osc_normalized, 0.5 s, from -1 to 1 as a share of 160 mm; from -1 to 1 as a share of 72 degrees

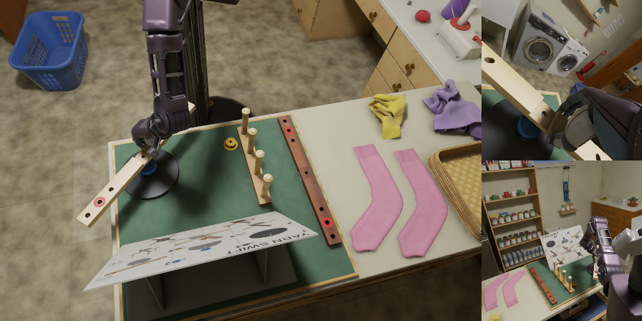R -17 -601 958, -3 -2 -100, -96 29 2, 30, tips 13 14 104, 17 57 105, 3 57 105, -10 57 103, -24 53 92. Base. Camera 292 -1010 1678, -6 51 -86, 98 19 4

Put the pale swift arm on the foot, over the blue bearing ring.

[-0.004, -0.003, -0.088, 0.000, 0.000, 0.000, 0.61, 0.000, 0.000, 0.000, 0.000, 0.000, 0.000, 0.000, 0.000, 0.000, 0.000, 0.000, 0.000, 0.000, 0.000, 0.000, 0.000, 0.000, 0.000]
